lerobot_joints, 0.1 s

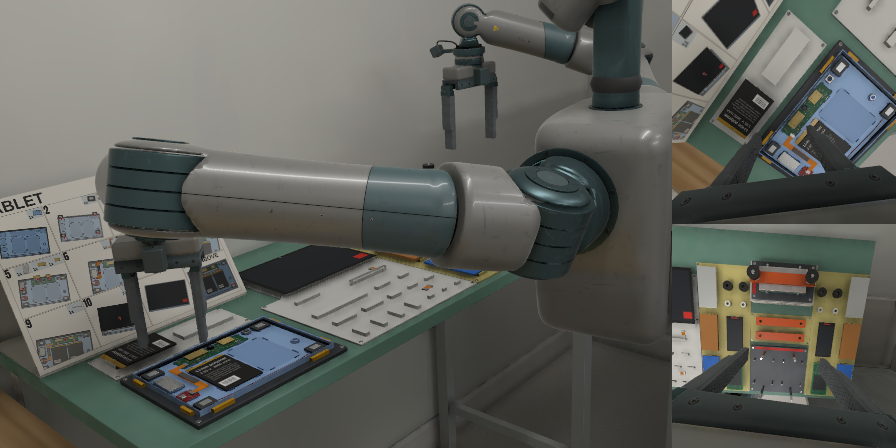R joints 120 72 -98 100 -77 108 44, 512 -510 201, 0 0 -100, -25 -97 0, 128. L joints 110 47 -114 95 -77 79 -9, 632 325 48, -1 -1 -100, -80 -60 1, 82. Torso joints 605. Base. Camera -238 1055 548, 57 -77 -29, -82 -57 -8
{"right_j1.pos": 119.7, "right_j2.pos": 71.8, "right_j3.pos": -98.1, "right_j4.pos": 99.6, "right_j5.pos": -77.4, "right_j6.pos": 108.1, "right_j7.pos": 43.8, "right_grip.pos": 100, "left_j1.pos": 109.6, "left_j2.pos": 47.4, "left_j3.pos": -114.5, "left_j4.pos": 95.2, "left_j5.pos": -77.1, "left_j6.pos": 79.3, "left_j7.pos": -9.4, "left_grip.pos": 64, "t1.pos": 605.0, "forward.pos": 0.0, "left.pos": 0.0, "turn_left.pos": 0.0}

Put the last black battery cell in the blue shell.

{"right_j1.pos": 119.7, "right_j2.pos": 71.8, "right_j3.pos": -98.1, "right_j4.pos": 99.6, "right_j5.pos": -77.4, "right_j6.pos": 108.1, "right_j7.pos": 43.8, "right_grip.pos": 100, "left_j1.pos": 107.3, "left_j2.pos": 43.6, "left_j3.pos": -113.3, "left_j4.pos": 85.7, "left_j5.pos": -76.5, "left_j6.pos": 79.8, "left_j7.pos": -34.7, "left_grip.pos": 64, "t1.pos": 605.3, "forward.pos": -0.1, "left.pos": 0.0, "turn_left.pos": 0.0}
